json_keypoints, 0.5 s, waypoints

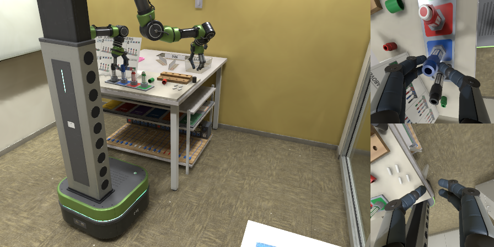R 483 -405 937, 0 0 -100, -25 -97 0, 24, tips 0 -21 145, 12 20 147, -12 20 147. L 402 106 881, 24 -6 -97, -94 22 -25, 22, tips 0 20 145, 12 -19 146, -12 -18 147. Base. Camera -1124 -1146 1437, 80 40 -45, 46 -89 2
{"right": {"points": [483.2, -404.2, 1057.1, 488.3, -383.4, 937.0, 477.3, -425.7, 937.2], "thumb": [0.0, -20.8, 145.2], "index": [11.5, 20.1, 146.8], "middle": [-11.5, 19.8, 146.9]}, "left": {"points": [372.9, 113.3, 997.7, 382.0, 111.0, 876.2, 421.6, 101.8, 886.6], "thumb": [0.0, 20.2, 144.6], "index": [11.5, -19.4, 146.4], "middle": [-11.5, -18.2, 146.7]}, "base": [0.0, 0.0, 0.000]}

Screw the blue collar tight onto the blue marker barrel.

{"right": {"points": [483.1, -404.0, 1057.3, 488.1, -383.3, 937.2, 477.2, -425.5, 937.4], "thumb": [0.0, -21.1, 145.3], "index": [11.5, 19.9, 146.1], "middle": [-11.5, 19.7, 146.9]}, "left": {"points": [400.5, 137.0, 997.1, 402.6, 121.0, 877.4, 406.1, 94.9, 884.0], "thumb": [0.0, 11.2, 142.0], "index": [11.5, -11.1, 143.9], "middle": [-11.5, -10.5, 144.4]}, "base": [0.0, 0.1, 0.000]}
